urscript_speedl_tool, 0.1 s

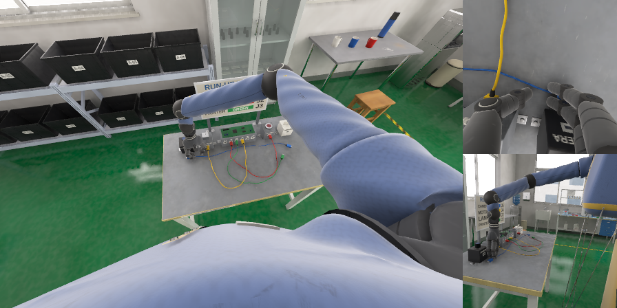R -224 853 534, 1 100 -1, -93 0 -37, 27, tips 0 -25 177, 15 24 178, -15 24 178. Camera 880, 0 85 53, 100 0 0

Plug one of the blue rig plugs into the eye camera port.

speedl(in_tool([0.005, -0.002, 0.012, 0.00, 0.00, 0.00]), a=5)
rq_move(210)
set_thumb([0.000, 0.000, 0.000])
set_index([0.000, 0.000, 0.000])
set_middle([0.000, 0.000, 0.000])
